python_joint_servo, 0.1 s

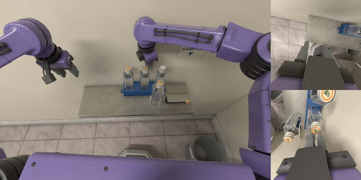R joints 109 15 72 84 -51 -101 -21, 547 -42 251, 16 -15 -98, 88 47 7, 13. L joints 103 78 92 127 -51 -114 91, 433 294 302, 21 2 -98, 8 -100 0, 44. Torso joints 785. Base. Head 3 59. Camera 118 4 706, 52 3 -85, 5 -100 0
right.servo_j([1.898, 0.269, 1.257, 1.472, -0.898, -1.761, -0.358])
right.gripper.move(0.013)
left.servo_j([1.800, 1.365, 1.605, 2.220, -0.898, -1.982, 1.591])
left.gripper.move(0.044)
torso.move(0.785)
base.move(0.000, 0.000, 0.000)
head.move(0.051, 1.021)

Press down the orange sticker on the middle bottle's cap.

right.servo_j([1.903, 0.241, 1.251, 1.473, -0.930, -1.793, -0.422])
left.servo_j([1.801, 1.364, 1.605, 2.219, -0.896, -1.983, 1.592])
head.move(0.049, 1.021)
